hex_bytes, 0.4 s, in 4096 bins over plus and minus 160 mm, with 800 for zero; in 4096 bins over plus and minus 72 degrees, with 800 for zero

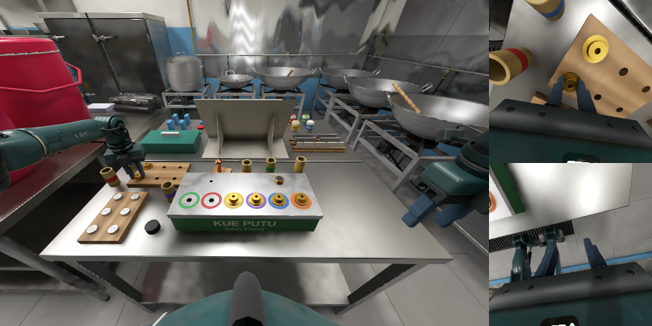R 344 273 176, 0 100 -1, 100 0 -1, 50. L -419 429 474, 0 100 0, 94 0 33, 25. Base. Head 1 38. Camera 468, 0 62 79, 100 0 0

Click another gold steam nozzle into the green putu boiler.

8008008008008008008BD7F980473D800800800FF6800800800800800
